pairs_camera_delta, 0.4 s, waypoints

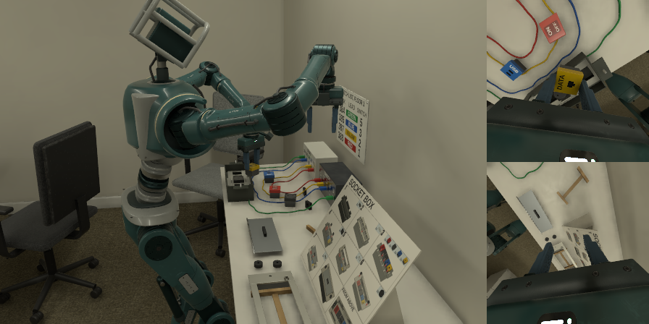R 231 -99 1242, 3 94 34, 99 1 -13, 58. L 34 12 1718, 3 94 33, -73 25 -64, 44. Base. Camera 728, -3 -94 -34

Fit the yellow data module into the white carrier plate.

R: position x=+0 y=+0 z=+0 | L: position x=-42 y=+9 z=-19 rotation rx=+1.1 ry=+28.9 rz=+10.4 grip=-9
